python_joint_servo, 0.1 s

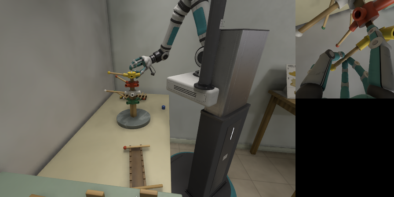R joints -7 16 138 102 60 -159, 476 262 355, 28 88 -38, 0 39 92, 12, tips 0 -14 147, 89 -29 145, 8 11 146, -7 11 146, -89 -29 145. Torso joints 700. Base. Camera -415 747 576, 75 -52 -41, -57 -82 0
arm.servo_j([-0.114, 0.277, 2.410, 1.778, 1.042, -2.783])
arm.gripper.move(0.012)
arm.move_thumb(0.000, -0.014, 0.147)
arm.move_index(0.089, -0.029, 0.145)
arm.move_middle(0.008, 0.011, 0.146)
arm.move_ring(-0.007, 0.011, 0.146)
arm.move_little(-0.089, -0.029, 0.145)
torso.move(0.700)
base.move(0.000, 0.000, 0.000)

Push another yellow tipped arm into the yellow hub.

arm.servo_j([-0.113, 0.276, 2.411, 1.781, 1.045, -2.790])
arm.gripper.move(0.017)
arm.move_thumb(0.000, -0.016, 0.146)
arm.move_index(0.092, -0.030, 0.144)
arm.move_middle(0.010, 0.013, 0.145)
arm.move_ring(-0.009, 0.013, 0.146)
arm.move_little(-0.092, -0.030, 0.144)
base.move(0.000, 0.000, 0.001)
